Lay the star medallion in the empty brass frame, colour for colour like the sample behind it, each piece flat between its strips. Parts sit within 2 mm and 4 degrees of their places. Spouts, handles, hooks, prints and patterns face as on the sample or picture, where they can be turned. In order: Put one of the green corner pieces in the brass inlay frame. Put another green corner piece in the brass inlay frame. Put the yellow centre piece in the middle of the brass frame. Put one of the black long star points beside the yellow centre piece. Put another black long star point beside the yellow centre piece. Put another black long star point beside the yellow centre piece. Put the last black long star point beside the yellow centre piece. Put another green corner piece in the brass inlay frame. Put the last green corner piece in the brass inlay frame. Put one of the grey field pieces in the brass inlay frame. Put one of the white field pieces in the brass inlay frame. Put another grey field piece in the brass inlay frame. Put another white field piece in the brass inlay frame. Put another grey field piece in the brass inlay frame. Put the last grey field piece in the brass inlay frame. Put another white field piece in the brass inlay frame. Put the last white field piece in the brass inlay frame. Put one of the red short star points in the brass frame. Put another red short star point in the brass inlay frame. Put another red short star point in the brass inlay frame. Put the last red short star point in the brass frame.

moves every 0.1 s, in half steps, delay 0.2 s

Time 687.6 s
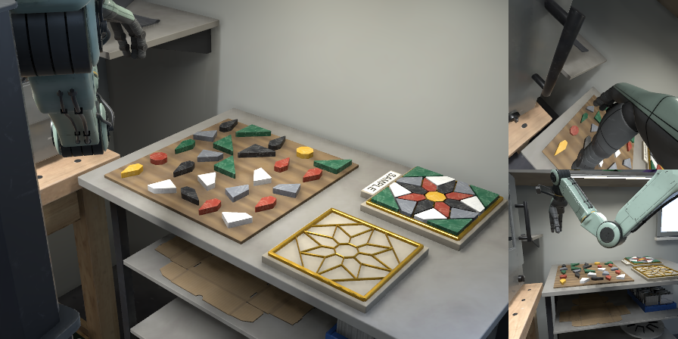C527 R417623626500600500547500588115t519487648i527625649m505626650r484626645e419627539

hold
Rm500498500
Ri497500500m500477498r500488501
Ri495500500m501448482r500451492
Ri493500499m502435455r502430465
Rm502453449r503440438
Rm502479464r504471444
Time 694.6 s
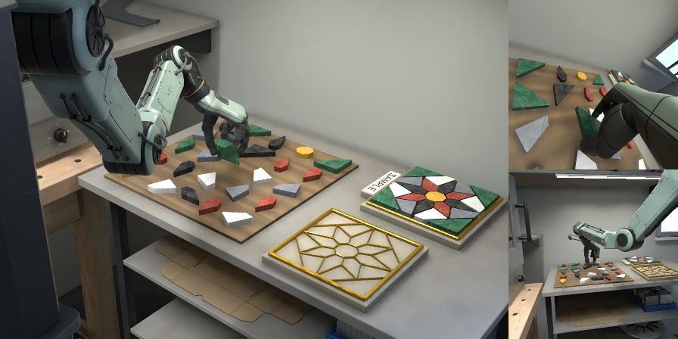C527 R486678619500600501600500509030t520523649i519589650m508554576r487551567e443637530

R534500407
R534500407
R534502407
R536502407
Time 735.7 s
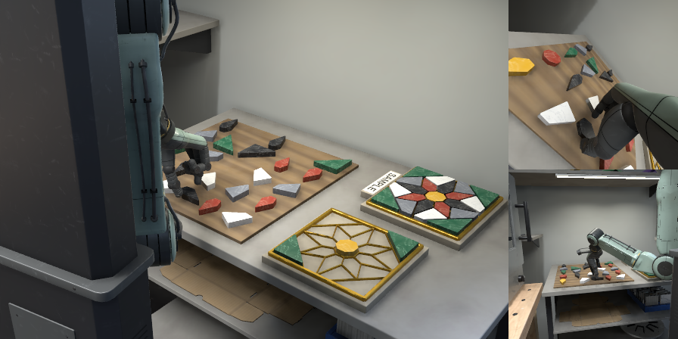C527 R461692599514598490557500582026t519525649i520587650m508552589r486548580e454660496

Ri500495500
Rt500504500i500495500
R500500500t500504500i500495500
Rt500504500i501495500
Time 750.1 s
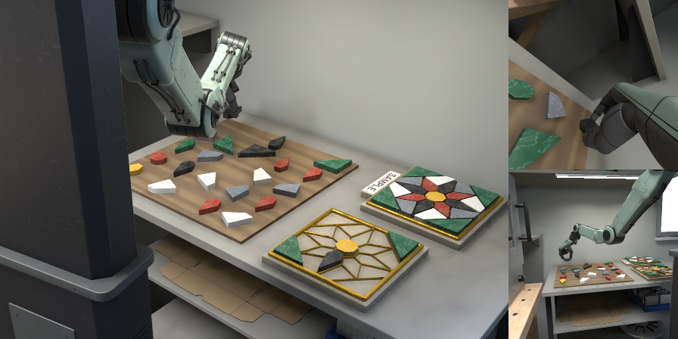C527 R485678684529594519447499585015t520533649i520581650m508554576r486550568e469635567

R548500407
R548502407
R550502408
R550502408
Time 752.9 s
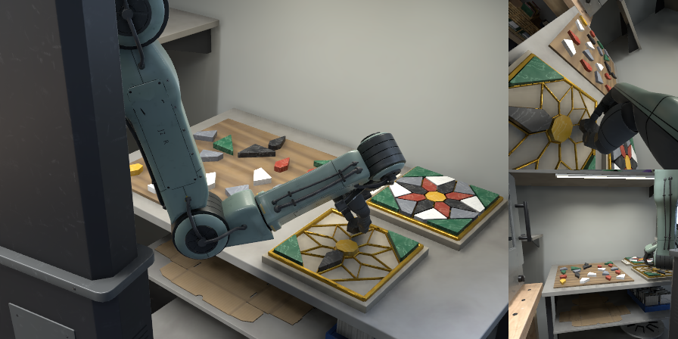C527 R555685550530594518451499587015t520533649i520581650m508554576r486552568e477657504

hold
R500500500
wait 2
R502506500500500502500
R502512498
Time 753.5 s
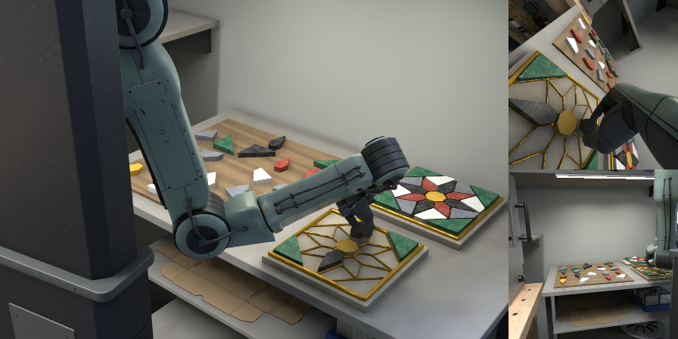C527 R556686549530594517451500587015t520533649i520581650m508554576r486552568e477657504

R502516498
R500516500
R498512500
R498508500
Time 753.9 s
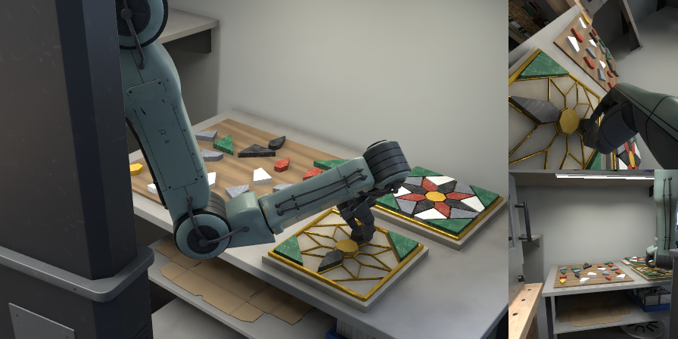C527 R556689549529594517451500587015t520533649i520581650m508554576r486552568e477657504

R500504500
hold
hold
R500500500t501507498i501492498
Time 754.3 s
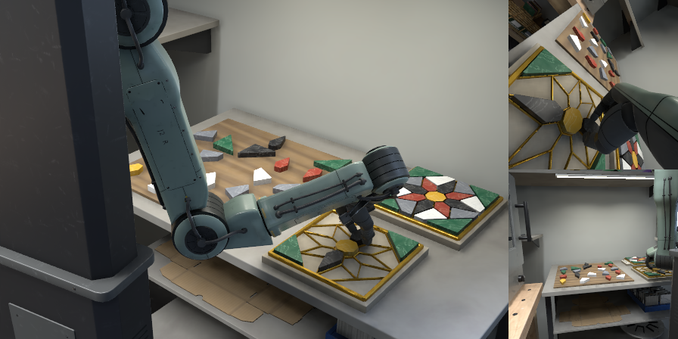C527 R556690549529594517451500587015t520533649i520581650m508554576r486552568e476657504

Rt500502500i500497500
Rt500499500i500501500
hold
Ri500501500
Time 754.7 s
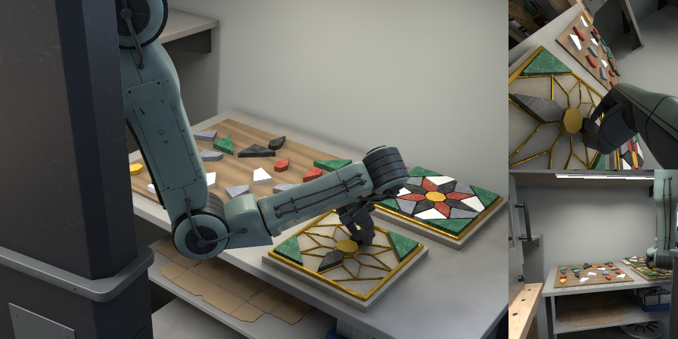C527 R556690549529594517451500587017t519532649i520582650m508554576r486552568e476657504

Rt500499500i500501500
Rt500497500i500503500
Rt500492500i500507500m500499504r500498503
Ri500506500m500500507r500497507
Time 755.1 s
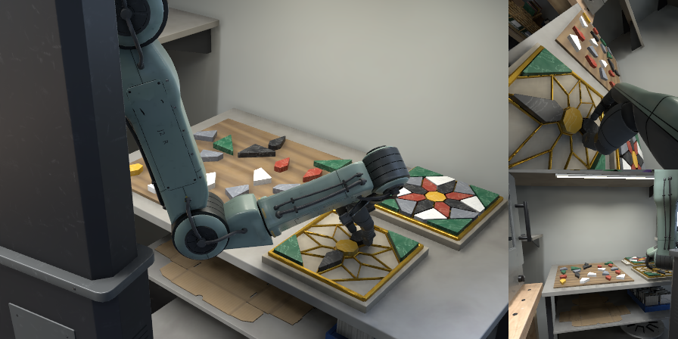C527 R556690549529594517451500587019t519531649i520584650m508554576r486552568e476657504

Ri500503500m500500507r500497508
Rt500498500m500500507r500498507
Rt500499500m500499506r500499505
Rm500499505
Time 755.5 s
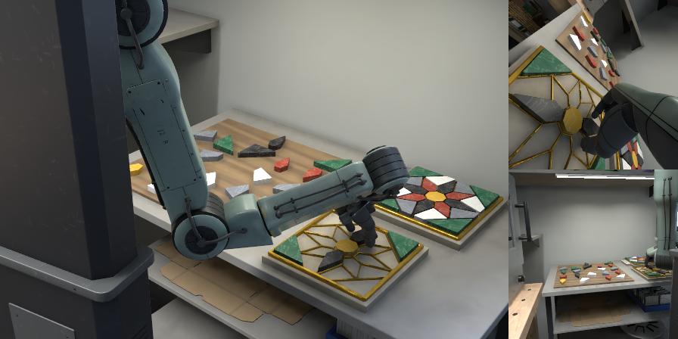C527 R556690549529594517451500587028t519524649i520590650m508553585r486548577e476657504

Rr500500502
R500496500m500500502
R500486500
R500474502
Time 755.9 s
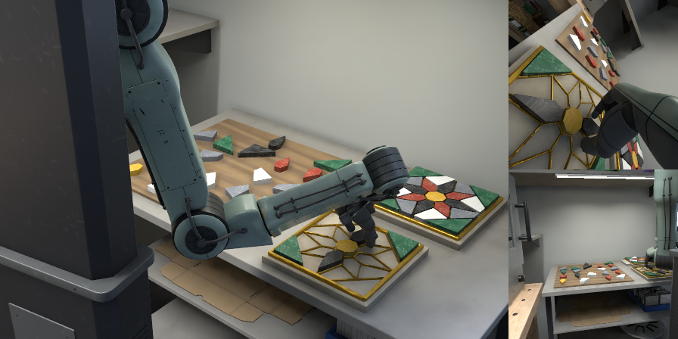C527 R556690549529594517451500587028t519524649i520590650m508552589r486548579e476657504

R497462506
R492456513498498502500
R482460531497492504500
R472468550497488504500
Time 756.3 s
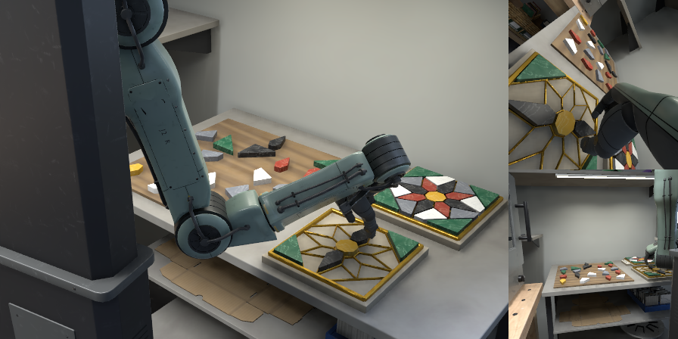C527 R555681551529594516450500586028t519524649i520590650m508552590r486548579e478657505

R463478568497486506500
R452486581497484506500
R447494586497484506500
R448498584497482507500
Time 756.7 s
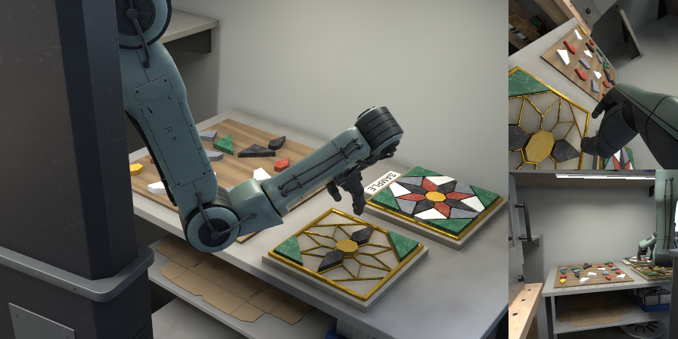C527 R547677564524596517442501581028t519524649i520590650m508552590r486548579e480656509

R446500581497482507500
R444500579497482506500
R441500576497482506500
R439500574497482506500
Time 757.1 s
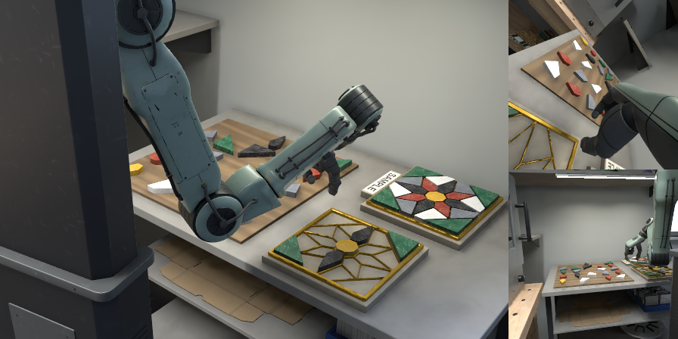C527 R533677584517597515430501571028t519524649i520590650m508552590r486548579e481655516

R438500572497484506500
R434500569497484506500
R431500564497482506500
R427500562497482506500
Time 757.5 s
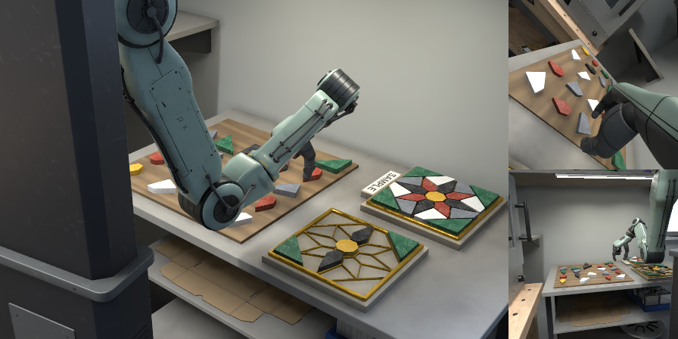C527 R520677598513598514422501563028t519524649i520590650m508552590r486548579e480654524

R426500557495482505500
R423500555495482505500
R421500552495484505500
R417500550495484505500
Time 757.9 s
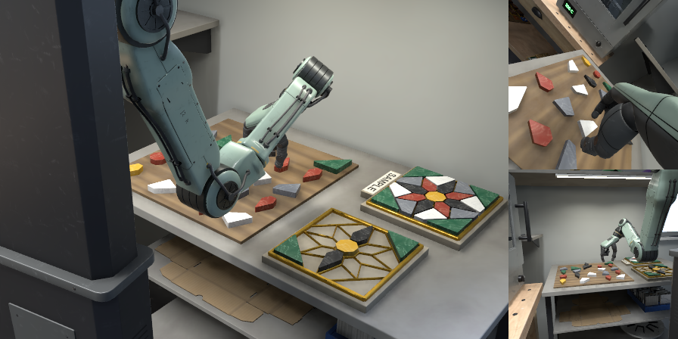C527 R501677612507599510413501550028t519524649i520590650m508552590r486548579e478652532

R414502545495482505500
R415506543495482505500
R413514541495484505500
R411522538495484503500
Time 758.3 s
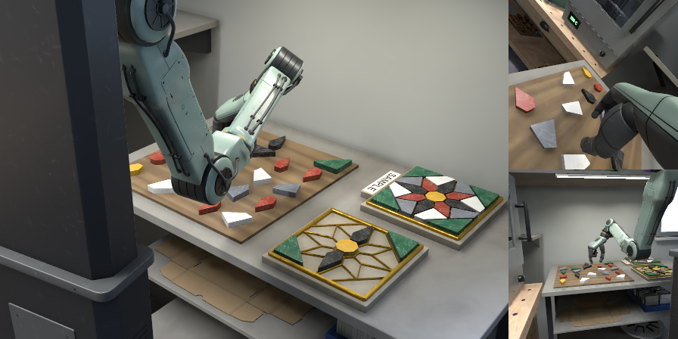C527 R484678621504600506408501540028t519524649i520590650m508552590r486548579e474650540

R414526537495484503500
R421530532495484503500
R434530524495488503500
R452524519498492502500
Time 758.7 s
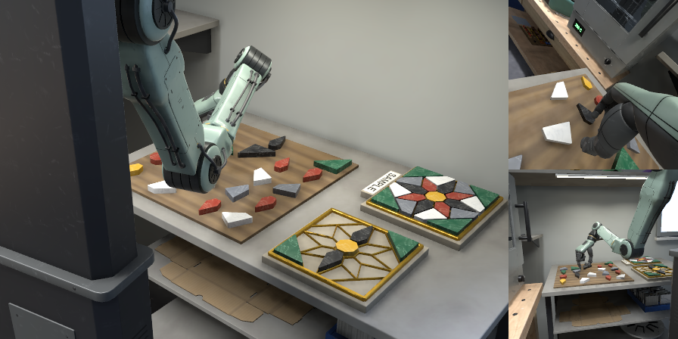C527 R465683629501600502404501528028t519524649i520590650m508552590r486548579e468648546

R469516513500494502500
R482512507
hold
R498502500
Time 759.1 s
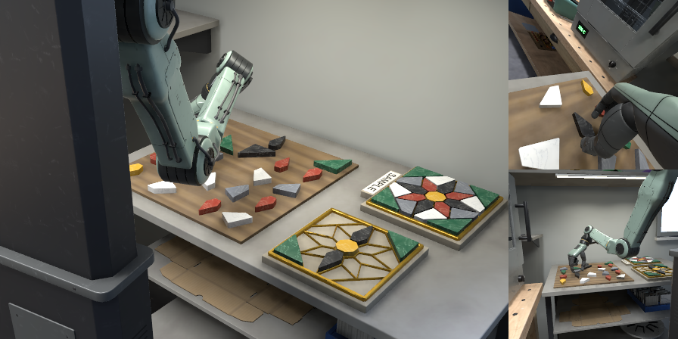C527 R457688632500600500403500523028t519524649i520590650m508552590r486548579e466647549

hold
hold
hold
R502512498500498500500t500504500i500496500
R500524498t500505500i500495500
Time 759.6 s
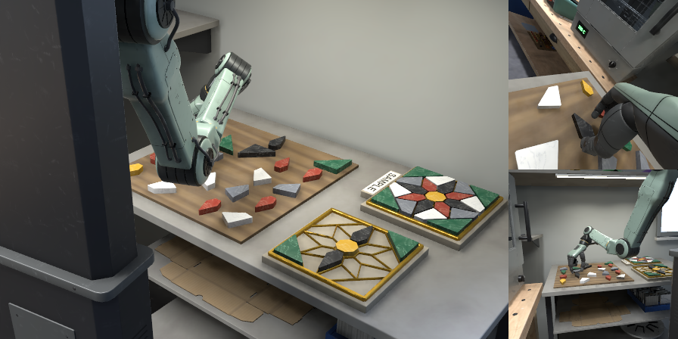C527 R457688632500600500403500523028t519524649i520590650m508552590r486548579e466647549

R500526498t500505500i500495500
R500520498t500504500i500495500
R500510500t500504500i500495500
Rt500504500i500495500
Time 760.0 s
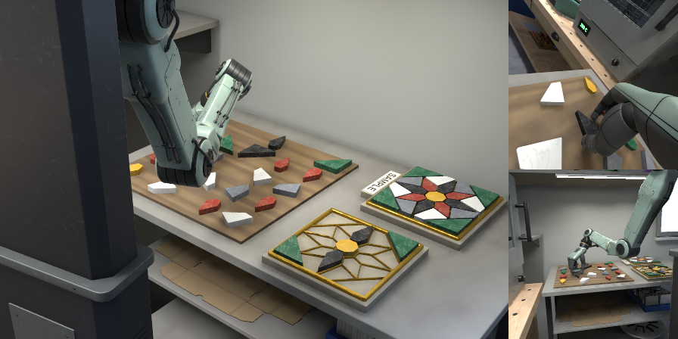C527 R457693632500600500403500522019t520529649i520583650m508552590r486548579e466648548

Rt500504500i501494500
Rt500501499i500497499
Rt500505498i501494498m500500498r500500499
Rt501510497i501491497m500499496r500500496
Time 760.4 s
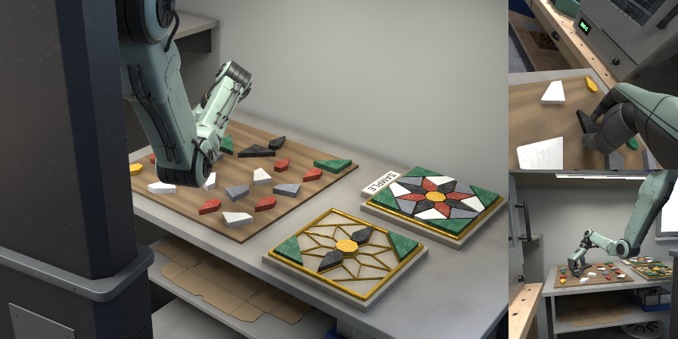C527 R457693632500600500403500522017t520530649i520580650m508552590r486548579e466648548

Rt501511498i501491498
Rm500500496r500500496
Rm500500496r500500497
Rt501509498m500500496r500500497
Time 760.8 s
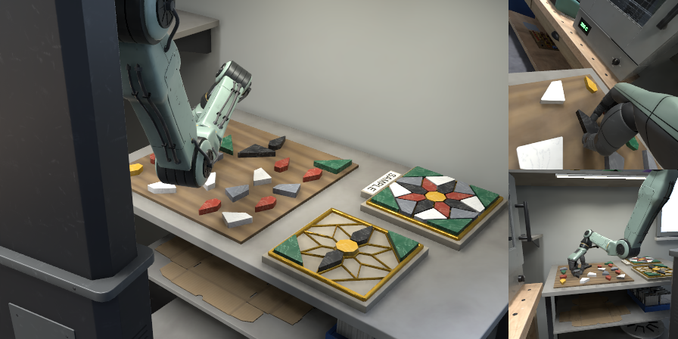C527 R457693632500600500403500522015t520532648i520580650m508552585r486548575e466648548

R500498500m500500496r500501497
R500486500
R500470498m500500496r500501497
R503456496500502500500
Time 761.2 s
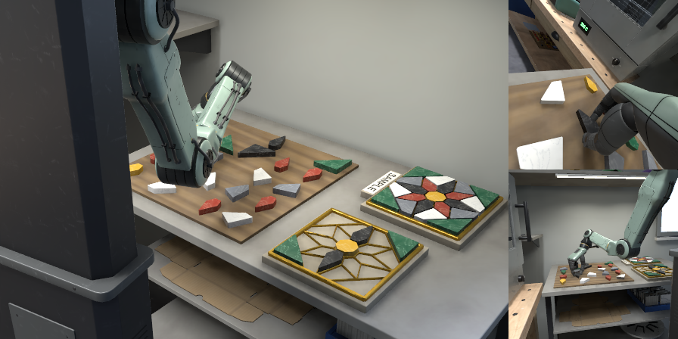C527 R457691632500600500403500522015t520532648i520580650m508552580r486549571e466648548

R510448492498506500500m500501497r500501497
R522452478498512500500
R535462464500520500500
R546476450500528500500m500501499r500502499
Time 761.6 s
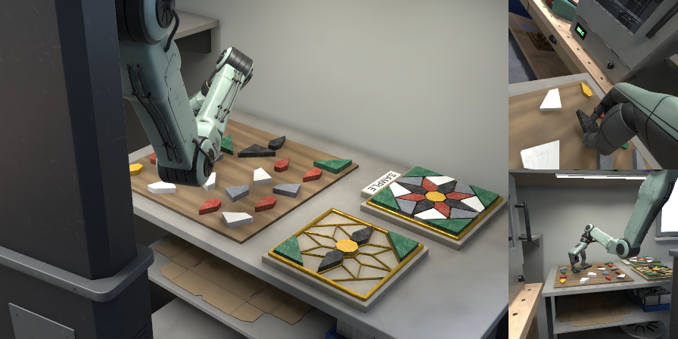C527 R459682629501600500404500527015t520532648i520580650m508553577r486550568e467648547

R556488439500534502500
R559496436500536502500
R559500438498534500500
R560500440498534500500
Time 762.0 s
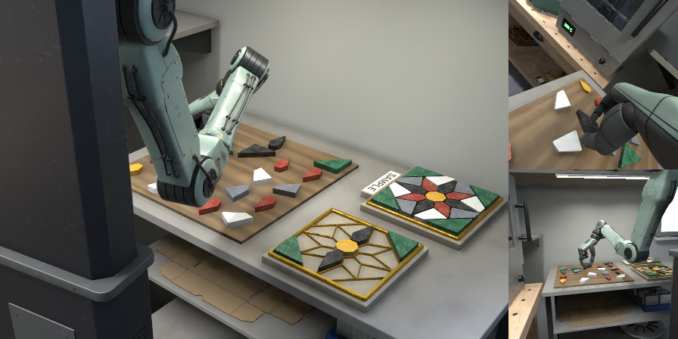C527 R471678617499600501413499550016t520532648i520580650m508554576r486552567e468654533

R560500438498536500500
R559502438498536498500
R559502438498534498500
R560500438498534500500
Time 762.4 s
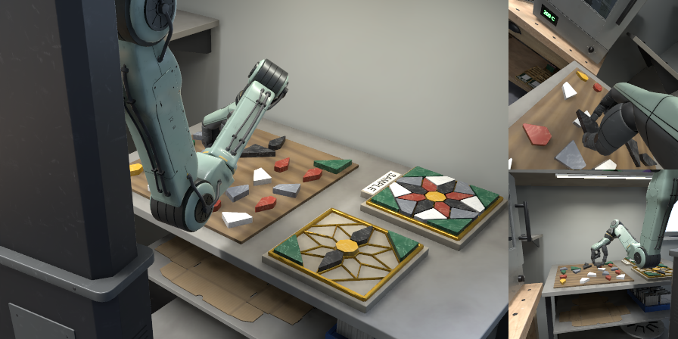C527 R484678603500600501430499572016t520532648i520580650m508554576r486552567e466657520

R560500440498536500500
R560502440498536498500
R560502438498536498500
R560500438500536500500
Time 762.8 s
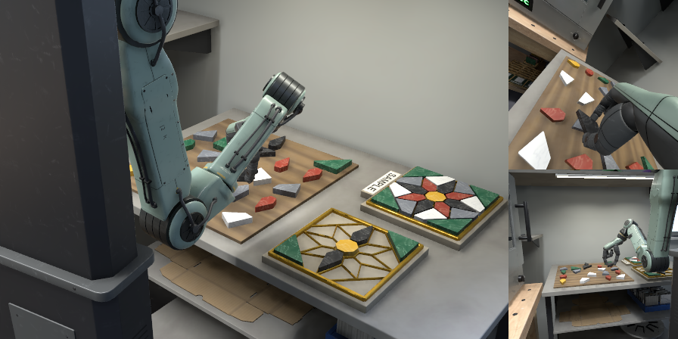C527 R499678588500600500455499589016t520532648i520580650m508554576r486552567e463659510

R560500440498534500500
R560502438498534498500
R560502438498536498500
R560502438498536498500
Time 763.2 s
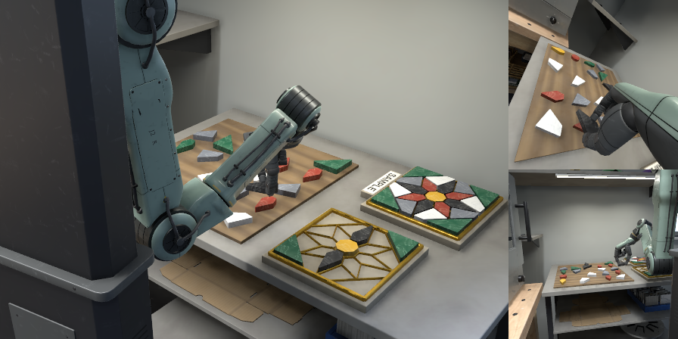C527 R511678576499600501478499597016t520532648i520580650m508554576r486552567e459660505

R560506440498534500500
R560510440498534500500
R560516440498536498500
R558520442498534498500
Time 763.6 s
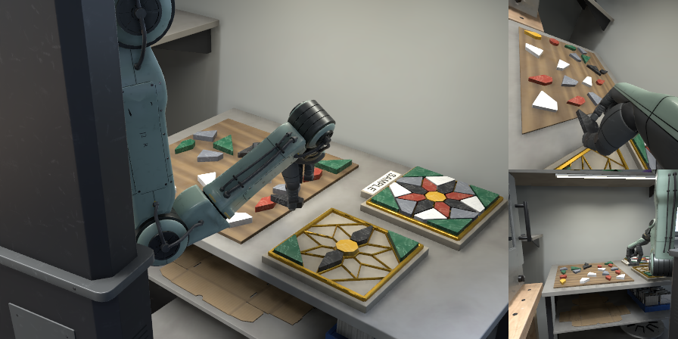C527 R524679562499600501505499600016t520532648i520580650m508554576r486552567e456660502

R553522447498530500500
R543520457498524500500
R535518468498520498500
R522514478498514498500
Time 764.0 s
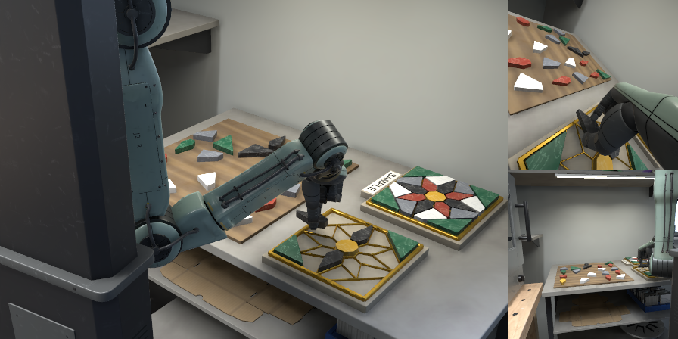C527 R535683551499600501527499596016t520532648i520580650m508554576r486552567e455660501

R512508488
R505504495498502500500
hold
hold
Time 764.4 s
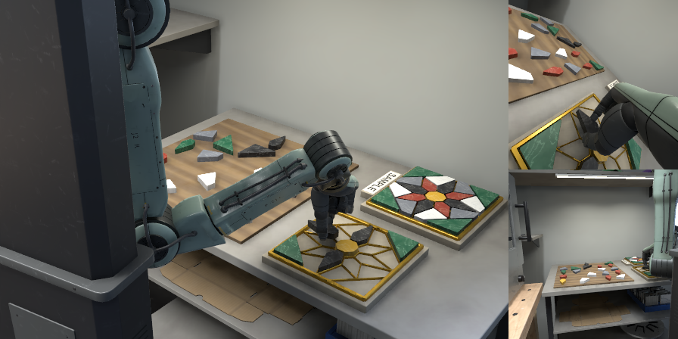C527 R538686547500600501534499594016t520532648i520580650m508554576r486552567e455660501

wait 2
R500506502
R499512504498500498500
R500516502
R500516502500500500500
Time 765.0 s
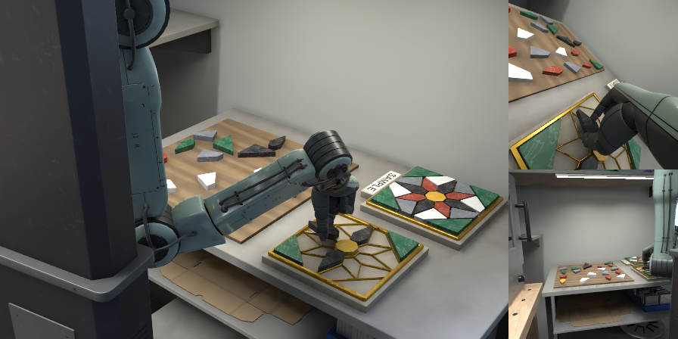C527 R538687548500600500534500594016t520532648i520580650m508554576r486552567e454660501

R500514500
R500510500
hold
hold
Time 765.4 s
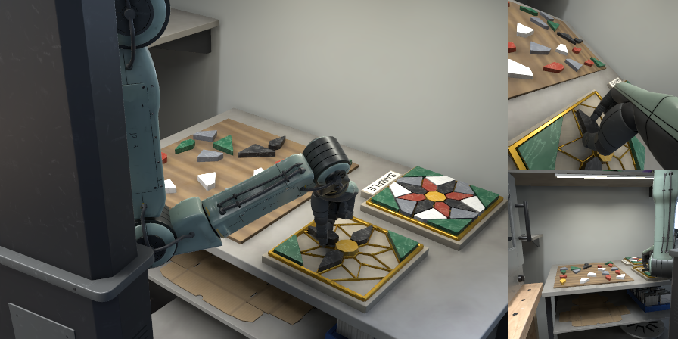C527 R538690548501600500534500594016t520532648i520580650m508554576r486552567e453660501

Rt500507499i501493499
Rt500502500i500498500
Rt500499500i500501500
hold
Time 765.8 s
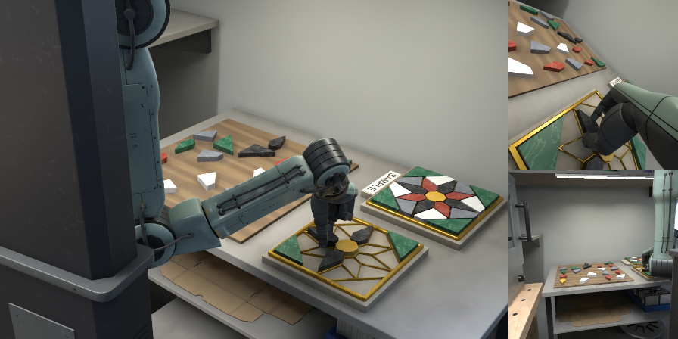C527 R538690548501600500534500594017t519531649i520580650m508554576r486552567e453660501

Rt500499500
Ri500501500
Rt500497500i499503500
Rt500494500i499507500m500499504r500498503
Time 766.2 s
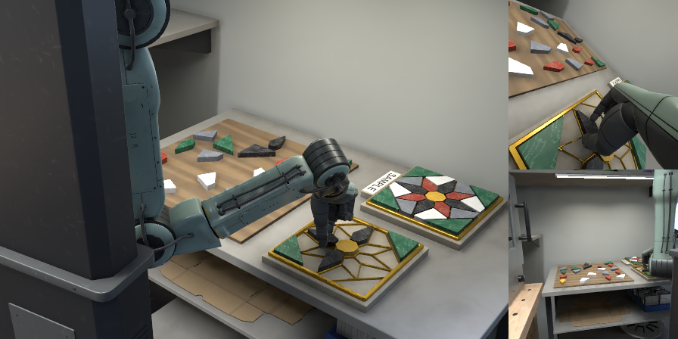C527 R538690548501600500534500594019t519530649i520582650m508554576r486552567e453660501

Rm500500507r500497507
Ri500504500m500500507r500497508
Rm499500507r500498507
Rm499499506r500500505
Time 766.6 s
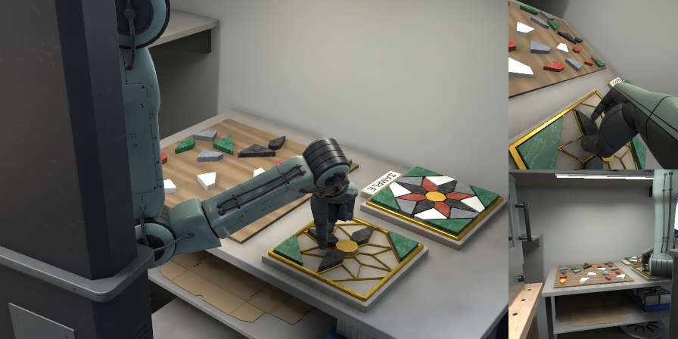C527 R538690548501600500534500594027t519525649i519588650m508553581r487549572e453660501

Rm500500503r500500504
Rm500500503
R500496500
R500486500
